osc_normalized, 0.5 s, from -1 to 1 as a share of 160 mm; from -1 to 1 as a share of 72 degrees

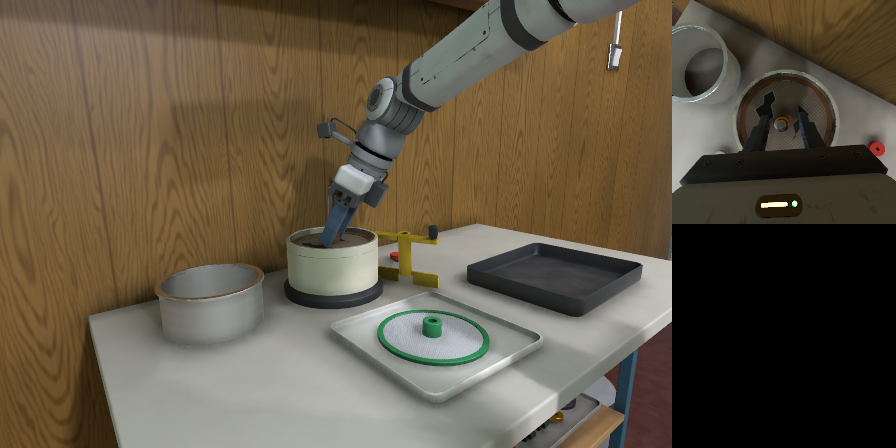R 597 -52 98, 43 18 -88, 39 -92 0, 42. Camera 136 413 262, 68 -70 -22, -72 -69 -3

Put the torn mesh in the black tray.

[0.001, 0.000, 0.003, 0.000, 0.000, 0.000, 0.72]
